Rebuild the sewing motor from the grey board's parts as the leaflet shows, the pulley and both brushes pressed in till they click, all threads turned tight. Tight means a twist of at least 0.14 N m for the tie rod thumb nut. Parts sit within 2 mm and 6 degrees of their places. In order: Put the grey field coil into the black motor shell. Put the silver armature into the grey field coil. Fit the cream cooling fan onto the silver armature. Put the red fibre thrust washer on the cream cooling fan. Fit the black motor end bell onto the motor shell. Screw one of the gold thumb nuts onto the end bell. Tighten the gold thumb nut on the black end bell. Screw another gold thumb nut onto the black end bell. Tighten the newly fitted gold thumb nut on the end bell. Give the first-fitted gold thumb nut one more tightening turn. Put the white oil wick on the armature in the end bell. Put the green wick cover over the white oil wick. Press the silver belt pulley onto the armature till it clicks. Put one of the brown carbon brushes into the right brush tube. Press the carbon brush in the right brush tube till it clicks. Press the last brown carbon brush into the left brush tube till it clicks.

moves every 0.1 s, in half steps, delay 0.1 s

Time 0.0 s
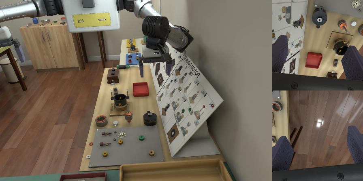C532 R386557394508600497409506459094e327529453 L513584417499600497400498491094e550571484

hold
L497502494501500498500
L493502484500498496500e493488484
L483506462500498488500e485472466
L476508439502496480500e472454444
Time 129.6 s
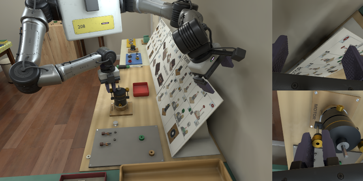C532 R460621450500600500596500528017e390577407 L561572382560579513436557450094e546536457

R501500498500590500500
R501500498500566500500
R501500498500536500500
hold
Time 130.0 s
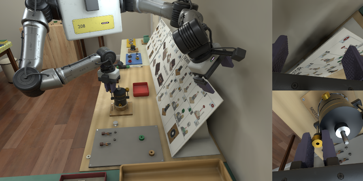C532 R460621450500600500593500464017e388585413 L561572382560579513436557450094e546536457

hold
R501500498500494500510
R501500498500486500507e503488490
R501500498500468500500
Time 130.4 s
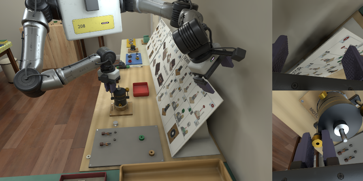C532 R460621450500600500591500459017e388586413 L561572382560579513436557450094e546536457

R501500498500448500500
R501500498500420500500
R500500500500398500500
R499500502500386500500e517448468
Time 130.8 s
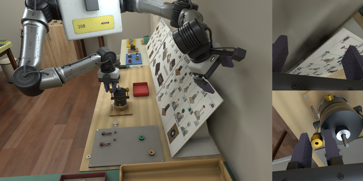C532 R460621449500600500600500494024e389581410 L561572382560579513436557449094e546536457

R499500502500384500500
R500498500500384500500
R500498500500386500500
R500500500500384500500e520448477
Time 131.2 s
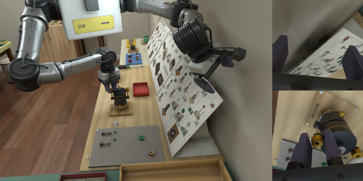C532 R460621450500600500573500569024e392571404 L561571382560579513436557449094e546536457

R500500500500384500500
R500500500502384501500
R500498500502386501500
R500500500500386500500
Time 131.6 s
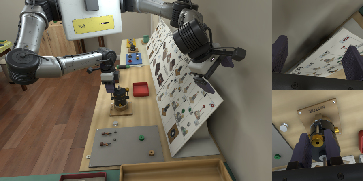C532 R460621450500600500498500600024e397561400 L561572382560579513436557449094e546536457

R500500500500384500500e525452489
R500500500500384500500
R500498500500384500500
R500498500500386500500
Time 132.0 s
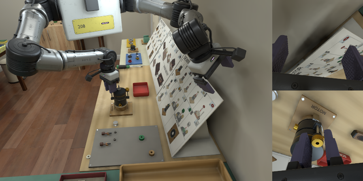C532 R460621449500600500424500566024e401551398 L561572382560579513436557449094e546536457

R502500501500386500500e528450496
R500500500500384500500
R500500500500384500500
R499500502500384500500
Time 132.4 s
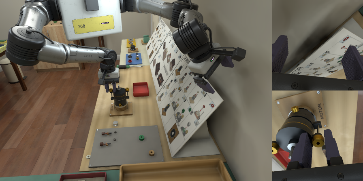C532 R460621449500600500401500489024e407541397 L561571382560579513436557449094e546536457

R500500500500384500500
R500498500501386498500
R500498500501386498500
R500500500500386500500
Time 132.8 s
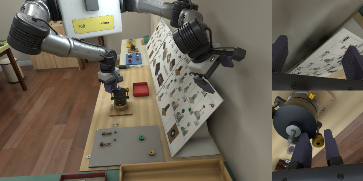C532 R460621450500600500442500419024e413532398 L561571382560579513436557449094e546536457

R500500500500388500500
R500500500500408500500
R500500500500434500476
R500500500500470500500
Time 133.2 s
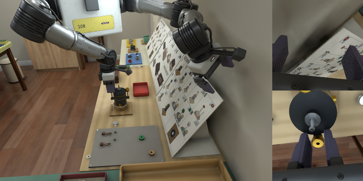C532 R460621450500600500514500401024e419524400 L561571382560579513436557449094e546536457

R500500500500502500500
R500500500500530500500
R500500500500550500500
R500500500500578500500e482524492
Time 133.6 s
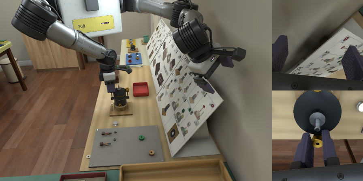C532 R460621449500600500519500402018e419524400 L561571382560579513436557449094e546536457

R500500500500600500500
R500500500500612500500
R500500500500616500500
R499500502502616501500
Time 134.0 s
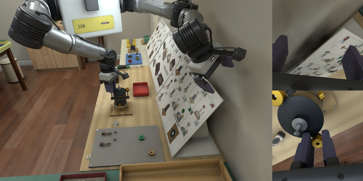C532 R460621449500600500455500411017e414530398 L561571382560579513436557449094e546536457

R501500503502616501500
R501500503500616500500
R501500503500616500500
R501500503501614498500e474544501
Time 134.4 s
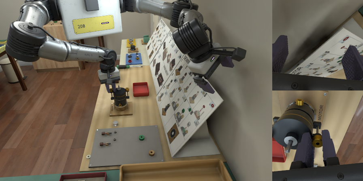C532 R460621449500600500403500474017e408540397 L561571382560579513436557449094e546536457

R502500501503616499500
R502500501503616499500
R502500501500614500500
R502500501500614500500e479542508
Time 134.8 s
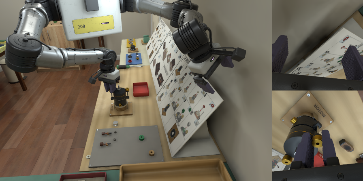C532 R460621449500600500416500554017e402550397 L561572382560579513436557450094e546536457

R502500501500616500500
R502500501501616498500
R502500501501616498500
R502500501501614498500e479546516
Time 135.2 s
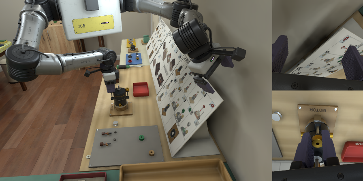C532 R460621449500600500483500599017e397559399 L561572382560579513436557449094e546536457

R503500499500616500500
R503500499500616500500
R503500499500616500500e482548522
R503500499500616500500
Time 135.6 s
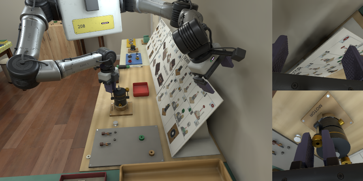C532 R460621450500600500561500579017e393569403 L561572382560579513436557450094e546536457

R503500499501616498500e483546525
R503500499501614498500
R501500498500612500500
R501500498500592500500
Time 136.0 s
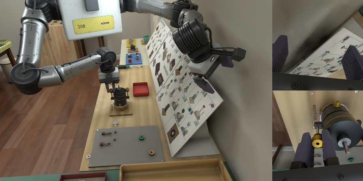C532 R460621450500600500600500508017e390579408 L561572382560579513436557449094e546536457

R501500498500566500500e492524518
R501500498500534500500
hold
hold
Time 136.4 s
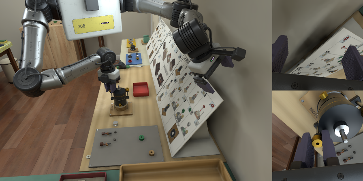C532 R460621450500600500591500459017e388585413 L561571382560579513436557449094e546536457

hold
R501500498500494500510
R501500498500486500507
R501500498500468500500
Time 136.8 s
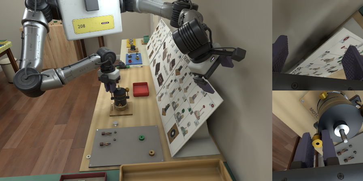C532 R460621450500600500592500460017e388585413 L561572382560579513436557450094e546536457

R501500498500448500500
R501500498500420500500
R500500500500398500500e514454469
R499500502500388500500
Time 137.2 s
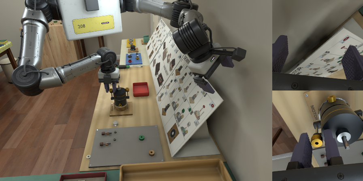C532 R460621449500600500600500503024e389581410 L561572382560579513436557449094e546536457

R500498500501384498500
R499498502501384498500e518448473
R500500500500384500500
R500500500500384500500
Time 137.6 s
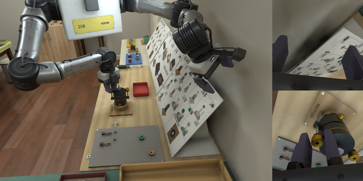C532 R460621450500600500565500576024e392571404 L561572382560579513436557449094e546536457

R500500500500384500500
R500500500500384500500
R500500500500386500500e524452486
R500498500500386500500
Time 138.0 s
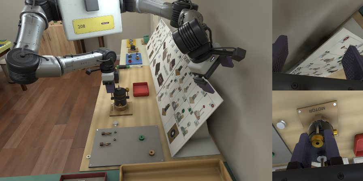C532 R460621450500600500487500599024e396561400 L561572382560579513436557450094e546536457

R500498500500384500500
R500500500500384500500
R502500501500384500500e527450493
R500500500500384500500
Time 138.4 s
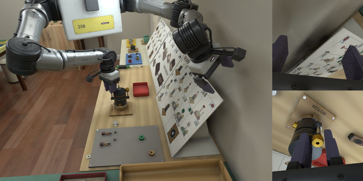C532 R460621450500600500418500558024e401552398 L561572382560579513436557450094e546536457

R500498500500384500500
R500500500500386500500
R500500500500386500500
R500500500500384500500e530450501
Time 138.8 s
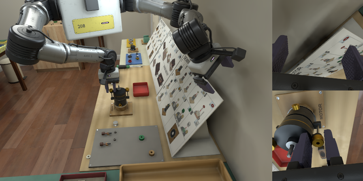C532 R460621450500600500402500478024e407542397 L561572382560579513436557449094e546536457

R500498500500384500500
R500498500500386500500
R500500500500386500500
R500500500500384500500
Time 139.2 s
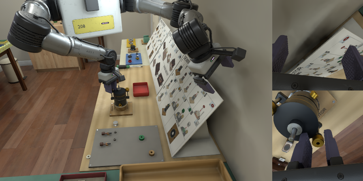C532 R460621449500600500450500413024e413532398 L561571382560579513436557450094e546536457

R500500500500388500500
R500500500500408500500
R500500500500436500476
hold
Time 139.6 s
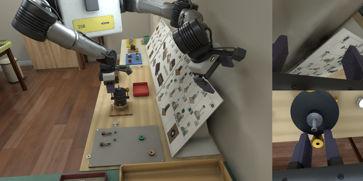C532 R460621450500600500520500402024e419524400 L561571382560579513436557449094e546536457

R500500500500502500500
R500500500500528500500
R500500500500550500500
R500500500500578500500
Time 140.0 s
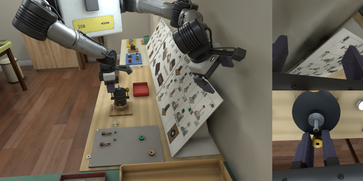C532 R460621449500600500515500401017e420523400 L561572382560579513436557449094e546536457

R500500500501602498500
R499500502501614498500
R499500502502616501500e472542493
R499500502502618501500
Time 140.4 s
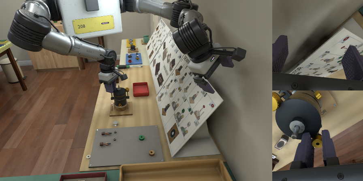C532 R460621449500600500445500416017e414531398 L561571382560579513436557449094e546536457

R499500502502616501500
R501500503500616500500
R501500503501616498500
R501500503501616498500
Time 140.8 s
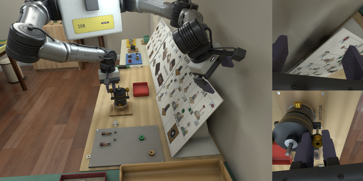C532 R460621449500600500401500485017e408540397 L561572382560579513436557449094e546536457

R501500503503618499500e474542501
R502500501502618501500
R502500501502618501500
R502500501500618500500
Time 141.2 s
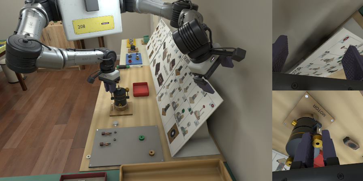C532 R460621449500600500422500563017e402549397 L561572382560579513436557450094e546536457

R502500501500618500500
R502500501501618498500
R502500501501618498500e477546515
R502500501500618500500
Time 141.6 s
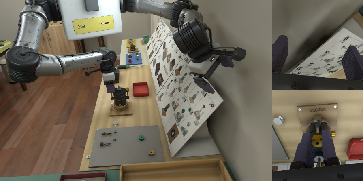C532 R460621450500600500495500600018e397560399 L561571382560579513436557449094e546536457

R500500500502616501500
R500500500502608501500
R499500502500594500500e485536517
R502500501500578500500
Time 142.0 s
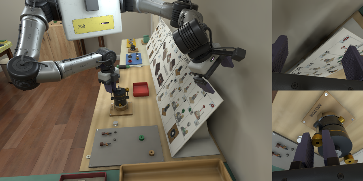C532 R460621449500600500567500574018e393569403 L561572382560579513436557449094e546536457

R502500501500564500500
R500500500500558500500
R502500501501554498500
R502500501501552498500
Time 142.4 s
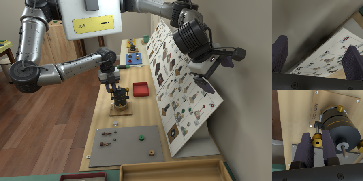C532 R460621449500600500593500537018e391575406 L561572382560579513436557449094e546536457

R502500501500550500500e495518509
R502500501500548500500
R502500501500544500500
R502500501500542500500
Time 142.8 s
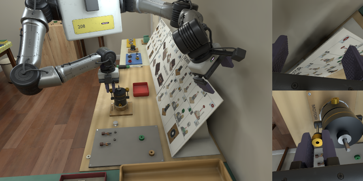C532 R460621449500600500600500503018e389579408 L561572382560579513436557449094e546536457

R502502501500542500500
R502502501500538500500
R502502501500536500500
R502502501500534500500e496510507
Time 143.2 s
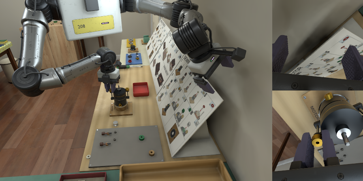C532 R460621449500600500597501475017e388583411 L561572382560579513436557449094e546536457

R502502501500530500500
R500500500500520500500
hold
hold
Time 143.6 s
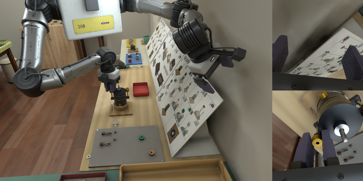C532 R460621450500600500591500459017e388585412 L561572382560579513436557449094e546536457

R500500500500500500510
R500500500500500500506
hold
hold
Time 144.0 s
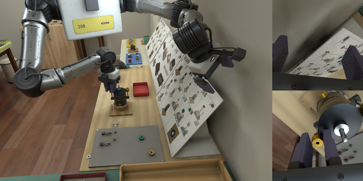C532 R460621450500600500591500459026e388585412 L561572382560579513436557449094e546536457

hold
hold
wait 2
R500488500
R503472499500498500500
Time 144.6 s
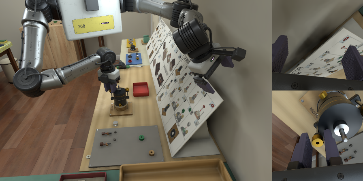C532 R460621450500600500591500459023e388585412 L561572382560579513436557449094e546536457

R505458499500480500500
R507454500500460500500e522460474
R510464499498440499500e529434459
R512480500500426500500e527434462
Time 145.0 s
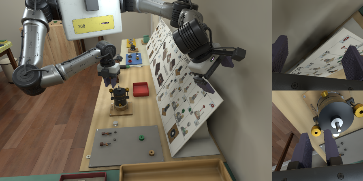C532 R461612450500600500597500477023e391580409 L561572382560579513436557449094e546536457

R513492501500420500500e524450475
R515498502501418498500
R515498502499418497500
R514498499498418499500
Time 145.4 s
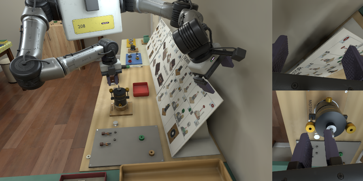C532 R464611450501600500594499534023e396569404 L561572382560579513436557450094e546536457

R514498499498418499500
R513498501498418499500
R513498501497418498500
R513498501497418498500
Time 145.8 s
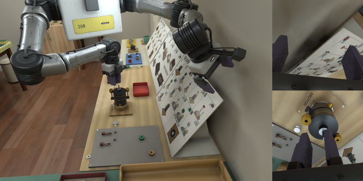C532 R467610450502600499559500581023e400563401 L561572382560579513436557449094e546536457

R513498501498418499500
R513498501498418499500
R513498501497418501500
R514496499497418501500
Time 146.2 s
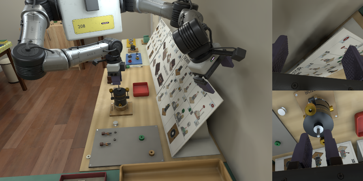C532 R469610450503600499503501600023e404557400 L561572382560579513436557449094e546536457

R513498501497418501500
R513498501497418501500
R513498501499418502500
R513498501498418503500
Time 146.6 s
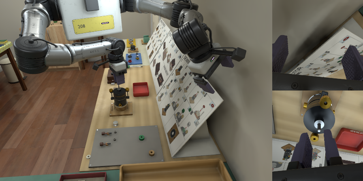C532 R472610450503600499447502585023e408551399 L561572382560579513436557450094e546536457

R513498501499418502500
R513498501499418502500
R513498501499418502500
R513498501499418502500
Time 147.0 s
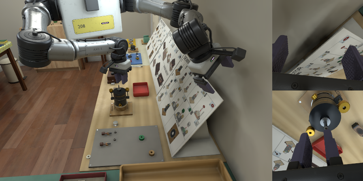C532 R475609450502600500409502541023e413546399 L561572382560579513436557449094e546536457

R513498501501418503500
R513498501501418503500
R513502501500418500500
R513508501500418500500
